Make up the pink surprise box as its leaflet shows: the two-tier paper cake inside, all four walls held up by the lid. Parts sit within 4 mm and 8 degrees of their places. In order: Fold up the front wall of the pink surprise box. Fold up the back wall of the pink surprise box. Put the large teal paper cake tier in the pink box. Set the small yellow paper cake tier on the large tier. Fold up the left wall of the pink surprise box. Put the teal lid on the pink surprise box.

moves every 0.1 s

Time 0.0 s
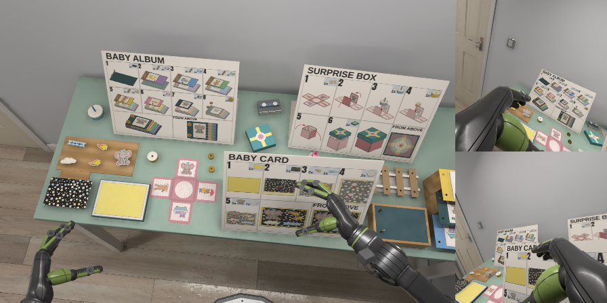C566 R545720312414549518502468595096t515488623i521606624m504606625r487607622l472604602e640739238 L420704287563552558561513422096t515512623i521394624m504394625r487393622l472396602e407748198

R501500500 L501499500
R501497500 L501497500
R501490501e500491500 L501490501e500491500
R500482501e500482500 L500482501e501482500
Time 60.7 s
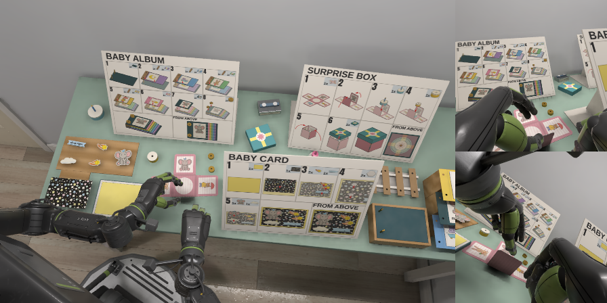C566 R474763319496586551509450586000t522544580i517548625m506544575r490540566l478538559e513717211 L461762338559577524500530405031t515476625i523431626m507430625r490460566l479461560e363758316

R507499487 L493513496499501497500i500503499m500501499
R507499487 L496518500t500494499i500504499m500503499r500500499l500500499
R506499489 L498521504500500499500t500498500i500501500m500501500r500500501e492501502
R504499493 L499519506t500494499i500503500m500503500r500500499
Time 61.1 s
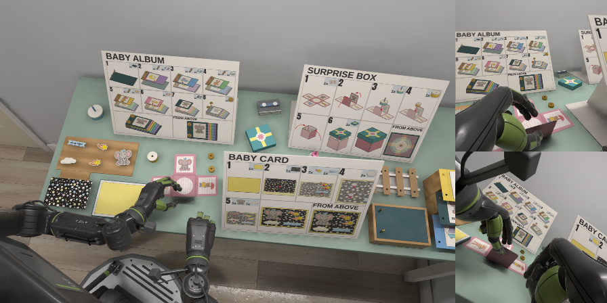C566 R477763314496586551509450586000t522544580i517548625m506544575r490540566l478538559e514713205 L460770338561575524501530404024t515472624i523434625m507432625r490460566l478461559e358759315

L499515505t500502500i500498500m500501500r500500501l501500501
L499508503
hold
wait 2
Lt500496500i500504500m500504500
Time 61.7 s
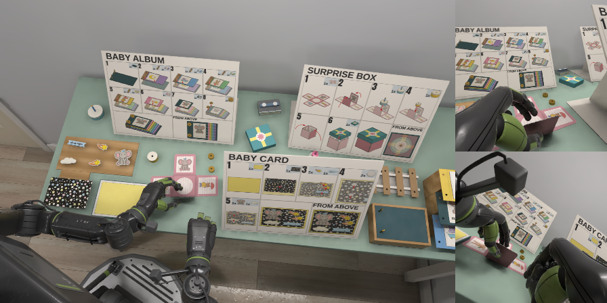C566 R477763314496586551509450586000t522544580i517548625m506544575r490540566l478538559e514712204 L460774340561575524501530404026t515474624i523433625m507433625r490460566l479461560e357759315

hold
Lt500496500i500504500
Lt500496500i500504500m500504500
Li500504500
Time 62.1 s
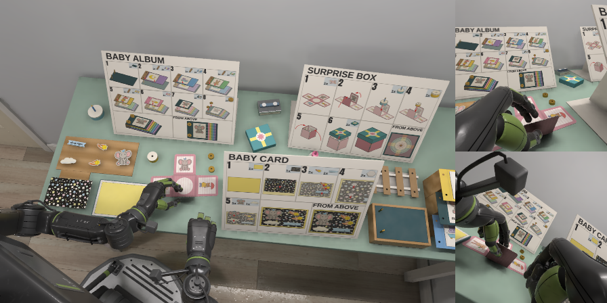C566 R477763314496586551509450586000t522544580i517548625m506544575r490540566l478538559e514712204 L460773340561575524501530404017t515470624i523437625m507437625r490460566l479461560e357759315

Lt500497500i500504500m500504500
Lt500497500i500504500m500504500
Lt500496500i500504500m500504500
Li500505500m500504500
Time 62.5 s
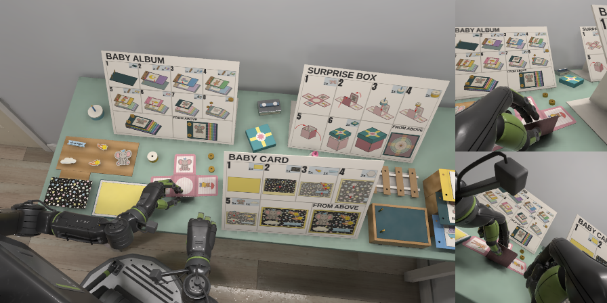C566 R477763314496586551509450586000t522544580i517548625m506544575r490540566l478538559e514712204 L460773340561575524501530404009t515466624i524442625m507442625r490460566l479461560e357759315

Lt500496500i500505500m500504500
Lt500496500i500505500m500504500
Lt500496500i500505500m500504500
Lt500496500i500503500m500504500
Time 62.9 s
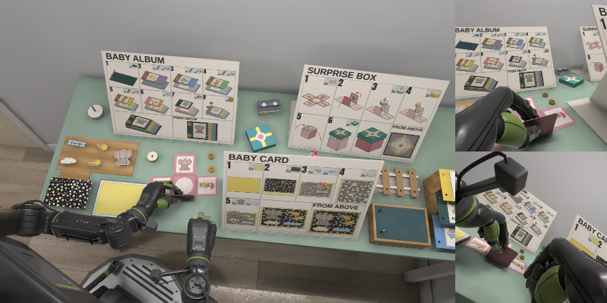C566 R477763314496586551509450586000t522544580i517548625m506544575r490540566l478538559e514712204 L460773340561575524501530404000t515462624i524447626m507447625r490460566l479461560e357759315

Lt500499499i500502499m499500500
Lt500494498i499503498m499501499r500500498l500500498
Lt501490496i498505498m499503498r500500497l500500497
Lt501489496m500504498
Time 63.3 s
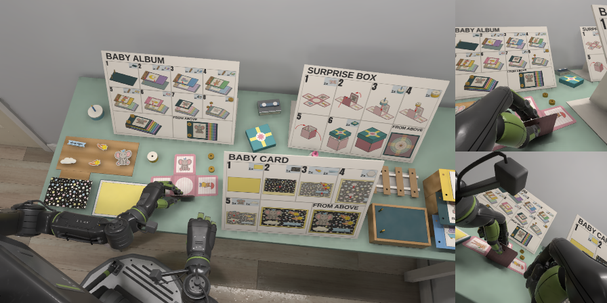C566 R477763314496586551509450586000t522544580i517548625m506544575r490540566l478538559e514712204 L460773340561575524501530404000t515461624i524448625m506448625r490460565l479461558e357759315

L500498500i499506498r500500497l501500497
L501497497500501500500r500500497
L502498492500503500500l501499498
L501498489500505500500r500500497l500500498
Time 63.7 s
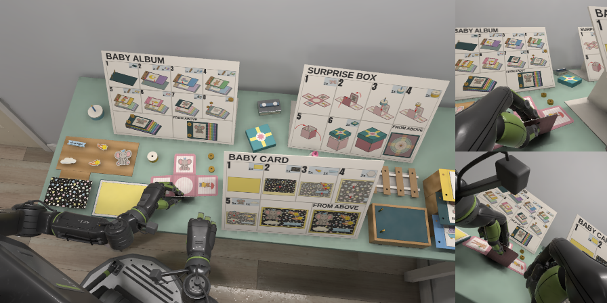C566 R477763314496586551509450586000t522544580i517548625m506544575r490540566l478538559e514712204 L461773338562576522499530404000t515460624i524449625m506448625r490460561l479461555e357759315

L499498488500505500500
L498499488500504499500r500500497l500500498
L499499488500503499500
L498498486500505499500i498503499m499506497r500499498l500499498
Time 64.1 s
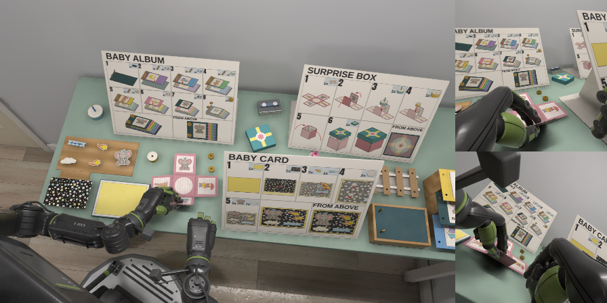C566 R477763314496586551509450586000t522544580i517548625m506544575r490540566l478538559e514712204 L461773333563575519493530405000t514461624i524450625m506447625r490460559l479460553e355759314

L495498484499509499500e489497507
L494499487499509500500
L496499495t503490497i499504498r499499499l500499499
hold
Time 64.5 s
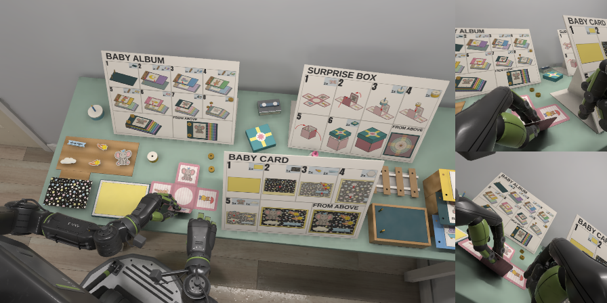C566 R477763313496586551509450586000t522544580i517548625m506544575r490540566l478538559e514712204 L460773328564575512483529406000t514460624i523449625m506447625r490459557l479460552e351758317

hold
Lt503490497r500499499l500499499
hold
hold
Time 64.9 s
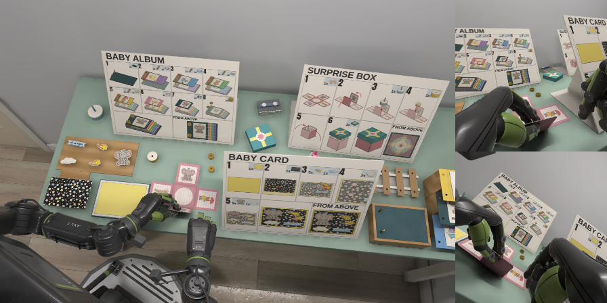C566 R477763313496586551509450586000t522544580i517548625m506544575r490540566l478538559e514712204 L460773328564575512483529406000t515460624i523449625m506447625r490458556l478458551e351758317

L499500501
hold
hold
hold
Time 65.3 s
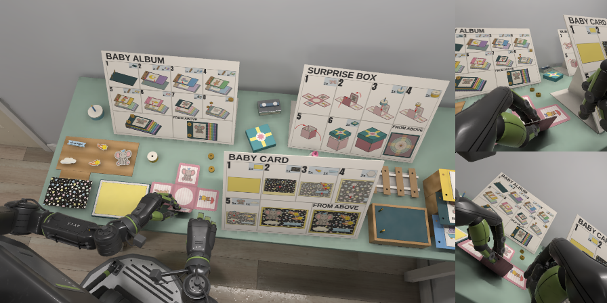C566 R477763314496586551509450586000t522544580i517548625m506544575r490540566l478538559e514712204 L460773328564575512484529406000t515460624i523449625m506447625r490458556l478458550e351758317

L499500495500505500500
L499500491500510500500
L496500494500513499500
L493499499500514499500
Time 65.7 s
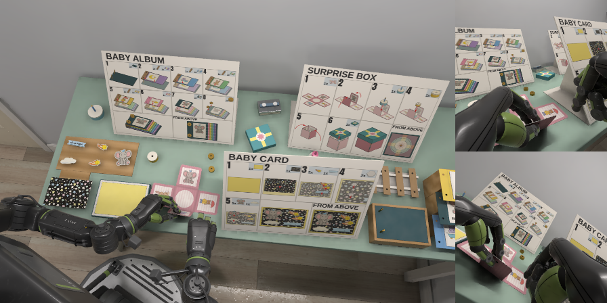C566 R477763313496586551509450586000t522544580i517548625m506544575r490540566l478538559e514712204 L459773326566575504472529409000t515460624i523449625m506448625r490458556l478458550e348757320

L491499502500515500500
L492499502500515500500
L492500503500515500500e484483527
L493499505500514500500e486481528
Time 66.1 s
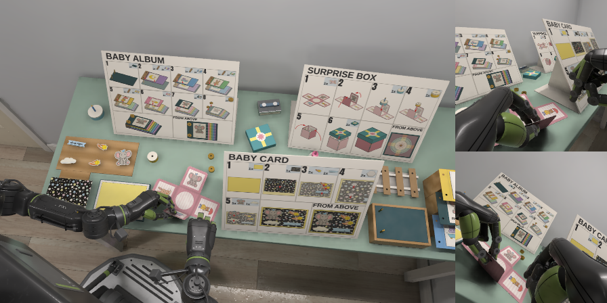C566 R477763314496586551509450586000t522544580i517548625m506544575r490540566l478538559e514712204 L456774326565575490453529417000t515460624i523449625m506448625r490458556l478458550e340751331

L493499506500514500500e487480526
L493500505500514500500e488480523
L493500506500514500500e490479523
L493500506500514500500e492477523
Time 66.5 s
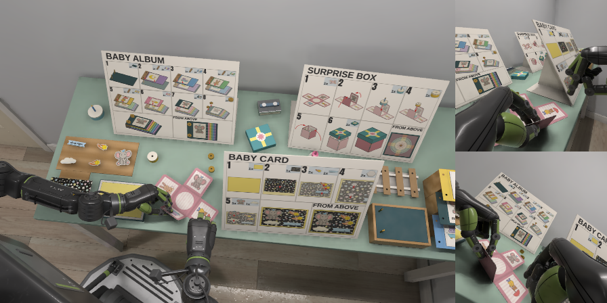C566 R477763314496586551509450586000t522544580i517548625m506544575r490540566l478538559e514712204 L453774329561576476436529429000t515460624i523449625m506448625r490458556l478458550e335742341

L493500507500515500500e494475524
L493500508500515500500e497473525
L494500509500515500500e500470526
L494499509500516500500
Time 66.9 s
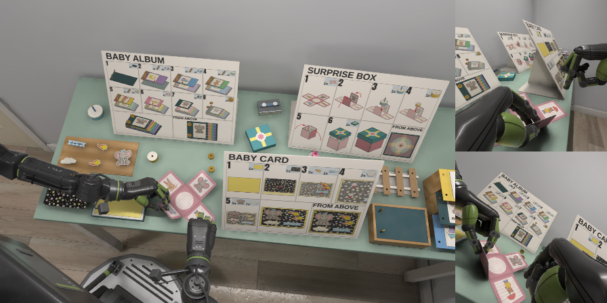C566 R477763314496586551509450586000t522544580i517548625m506544575r490540566l478538559e514712204 L451774332554575463422529445000t515460624i523449625m506448625r490458556l478458550e333730352

L494499509500516500500
L494500509500514500500t504490496m500506497r500499500
L496501506500508500500
hold
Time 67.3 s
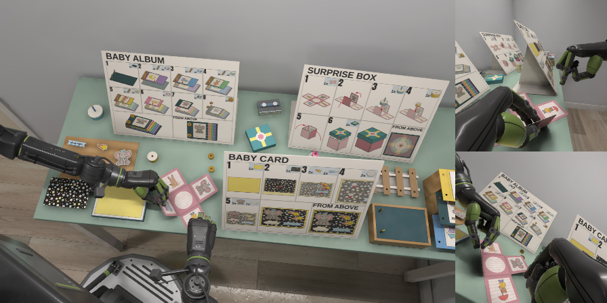C566 R477763314496586551509450586000t522544580i517548625m506544575r490540566l478538559e514712204 L449774336547575454413529460000t515460624i523449625m506448625r490457556l478458550e336718361

hold
L499500499
L499500499
hold
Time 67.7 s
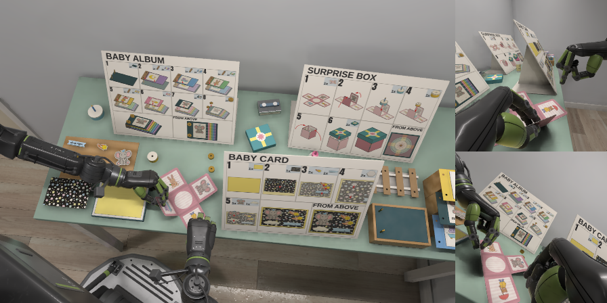C566 R477763314496586551509450586000t522544580i517548625m506544575r490540566l478538559e514712204 L449774335547575453413529460000t515461624i523449625m506448625r490457556l478458550e337718361

hold
L497499503500501500500
L494499507
L493499510500501500500
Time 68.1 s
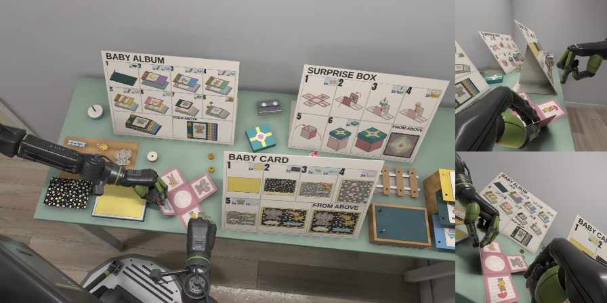C566 R477763314496586551509450586000t522544580i517548625m506544575r490540566l478538559e514712204 L447774337546575453413529461000t515461624i523449625m506448625r490457556l478458550e336717361

L494499509500502500500
L496499506
hold
hold
